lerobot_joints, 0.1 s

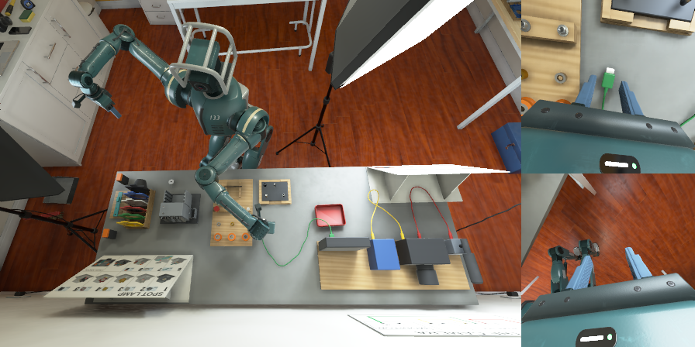R joints 4 123 13 106 127 -96 21, 340 -396 237, 0 0 -100, 0 -100 0, 60. L joints 92 -10 93 93 -106 -97 123, 359 465 28, -26 -13 -96, -46 89 0, 42. Torso joints 253. Base. Camera 512 612 1143, -30 -25 -92, -56 83 -4
{"right_j1.pos": 4.2, "right_j2.pos": 123.2, "right_j3.pos": 13.3, "right_j4.pos": 106.0, "right_j5.pos": 126.8, "right_j6.pos": -96.0, "right_j7.pos": 20.7, "right_grip.pos": 54, "left_j1.pos": 92.2, "left_j2.pos": -9.7, "left_j3.pos": 92.7, "left_j4.pos": 93.2, "left_j5.pos": -106.3, "left_j6.pos": -96.9, "left_j7.pos": 123.5, "left_grip.pos": 38, "t1.pos": 253.0, "forward.pos": 0.0, "left.pos": 0.0, "turn_left.pos": 0.0}

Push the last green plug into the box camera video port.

{"right_j1.pos": 4.2, "right_j2.pos": 123.4, "right_j3.pos": 13.4, "right_j4.pos": 105.8, "right_j5.pos": 127.0, "right_j6.pos": -96.2, "right_j7.pos": 20.7, "right_grip.pos": 54, "left_j1.pos": 92.3, "left_j2.pos": -9.6, "left_j3.pos": 94.7, "left_j4.pos": 93.3, "left_j5.pos": -106.2, "left_j6.pos": -94.9, "left_j7.pos": 123.9, "left_grip.pos": 38, "t1.pos": 251.6, "forward.pos": 0.1, "left.pos": 0.2, "turn_left.pos": 0.0}
